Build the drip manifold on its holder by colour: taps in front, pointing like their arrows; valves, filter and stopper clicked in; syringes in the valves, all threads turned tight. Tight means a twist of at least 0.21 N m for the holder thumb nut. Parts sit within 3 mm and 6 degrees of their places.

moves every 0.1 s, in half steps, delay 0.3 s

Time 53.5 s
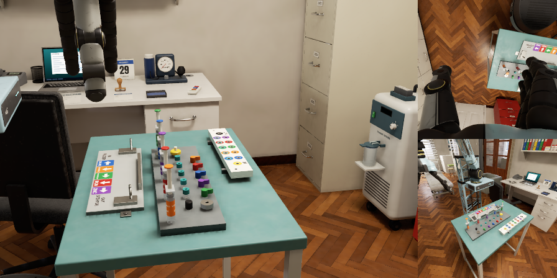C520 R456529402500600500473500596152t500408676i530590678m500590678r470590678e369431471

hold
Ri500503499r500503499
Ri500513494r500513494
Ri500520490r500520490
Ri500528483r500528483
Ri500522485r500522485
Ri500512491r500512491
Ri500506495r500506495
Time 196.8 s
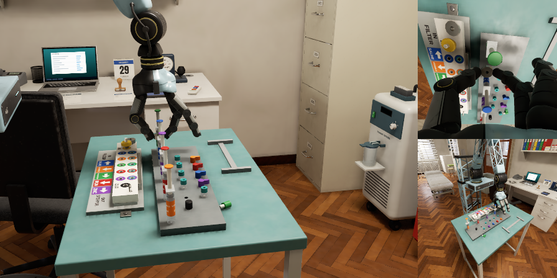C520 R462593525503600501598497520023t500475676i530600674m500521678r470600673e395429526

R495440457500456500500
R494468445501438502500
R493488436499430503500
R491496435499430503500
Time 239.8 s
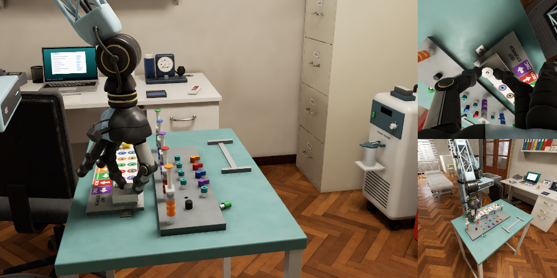C520 R452602465500600500425500566022t500477676i530616664m500522678r470617664e387438472

R502500499500574500500i500498501r500494504
R503498501500548500500
R503498501500522500500
hold
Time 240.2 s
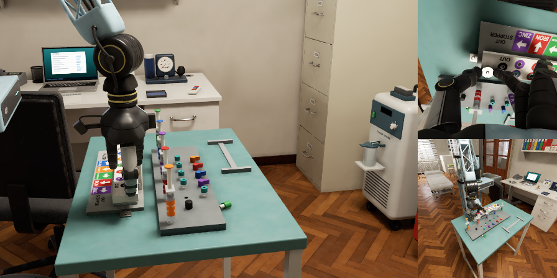C520 R452602464500600500482500598022t500477675i530607671m500522678r470610669e390437478

hold
R500500500500500500500
hold
hold
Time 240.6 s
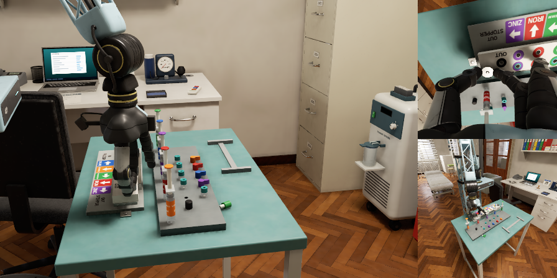C520 R452602464500600500505500600022t500477675i530604673m500522678r470606671e392436481

hold
R500500500500500500500
hold
hold
hold
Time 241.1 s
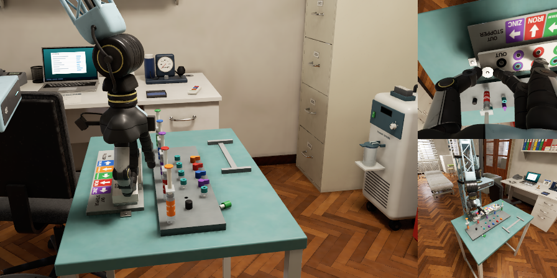C520 R452602464500600500505500600022t500477675i530604673m500522678r470606672e392436481

R502500499500496500500t500508497i500503498m500487495
R503500501500488500500t500503499i500501499m500495499
R503498501500476500500t500499500i500501500m500501500
R503498501500460500500
R502500499500432500500t500499500m500501500
R500500500500406500500
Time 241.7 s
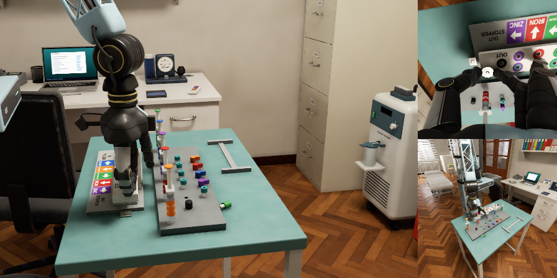C520 R452602464500600500499500600023t500476676i530601674m500522678r470606672e391436481

R497500499500394500500t500497500i500502499m500502500r500502498
R496500500500394500500t500501500i500515489m500500499r500518486
R498500501500412500500t500505500i500520484m500499500r500519485
R500500500499436498500t500505500m500499500
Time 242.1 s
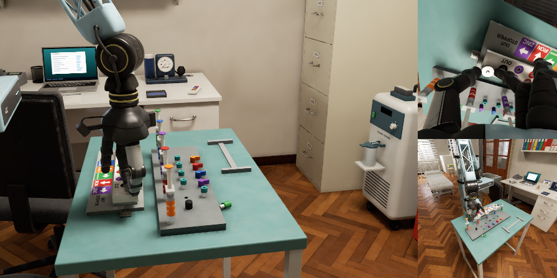C520 R453602465499600500447500585026t500475676i530604673m500524678r470606672e389437475

R501500502502468499500t500501500m500499500r500506495
R498500501502494499500t500504498i500506495m500492497r500499501
R498500501500520500500t500508497i500501500m500485495r500493506
R499500503500540500500t500511496i500496503m500483494
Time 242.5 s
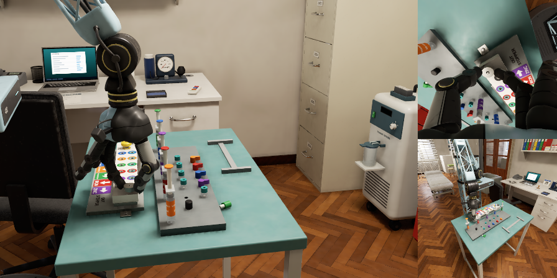C520 R452602464500600500409500541025t500476676i530618663m500525678r470623658e385439467

R501500502500568500500i500492506m500485495r500492506
R502500499500594500500t500512496i500492506m500485495r500492506
R503500501500606500500i500492505r500492506
R503500501500608500500i500492505r500492505
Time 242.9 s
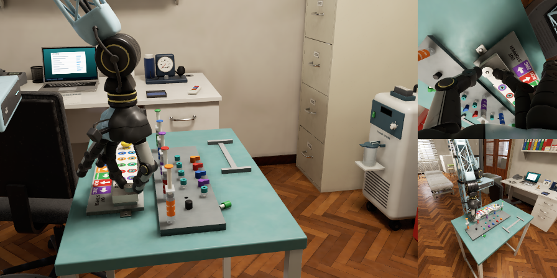C520 R452602465500600500424500565022t500477676i530616665m500522677r470617663e386438470

R503500501500590500500i500493504r500492505
R503500501500564500500t500509497i500494504m500486496r500494504
R502500499500532500500t500504499i500499500m500494499r500501500
R502500499500506500500t500499500i500504498m500501500r500505497
